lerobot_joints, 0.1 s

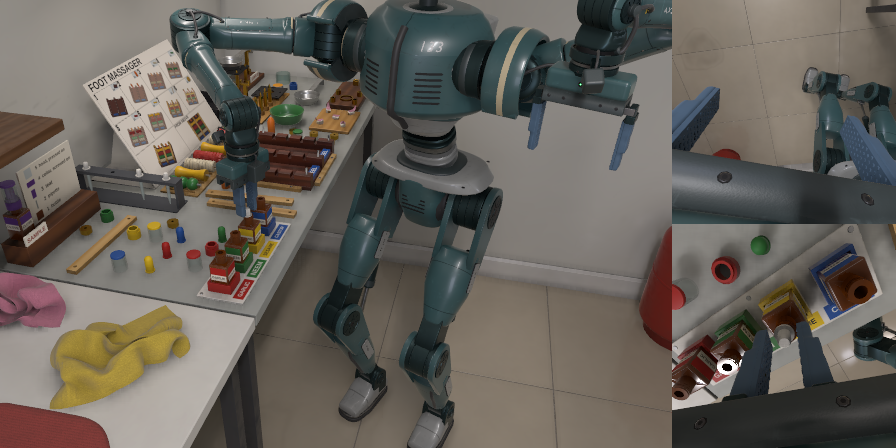R joints 99 51 -113 118 -93 73 -24, 390 -204 107, 0 -1 -100, -100 -1 0, 24. L joints 16 119 5 114 125 -98 24, 305 396 373, 0 0 -100, 0 -100 0, 110. Torso joints 405. Base. Camera 1174 567 753, -70 -48 -53, -57 82 1
{"right_j1.pos": 98.7, "right_j2.pos": 50.9, "right_j3.pos": -113.2, "right_j4.pos": 118.4, "right_j5.pos": -93.3, "right_j6.pos": 73.3, "right_j7.pos": -23.8, "right_grip.pos": 22, "left_j1.pos": 16.3, "left_j2.pos": 118.6, "left_j3.pos": 5.0, "left_j4.pos": 114.3, "left_j5.pos": 124.7, "left_j6.pos": -97.6, "left_j7.pos": 23.8, "left_grip.pos": 100, "t1.pos": 405.0, "forward.pos": 0.0, "left.pos": 0.0, "turn_left.pos": 0.0}

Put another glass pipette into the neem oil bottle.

{"right_j1.pos": 100.2, "right_j2.pos": 53.7, "right_j3.pos": -112.6, "right_j4.pos": 119.2, "right_j5.pos": -92.0, "right_j6.pos": 74.9, "right_j7.pos": -26.0, "right_grip.pos": 22, "left_j1.pos": 16.3, "left_j2.pos": 118.7, "left_j3.pos": 5.0, "left_j4.pos": 114.3, "left_j5.pos": 124.7, "left_j6.pos": -97.6, "left_j7.pos": 23.8, "left_grip.pos": 100, "t1.pos": 405.0, "forward.pos": -0.1, "left.pos": 0.0, "turn_left.pos": 0.0}
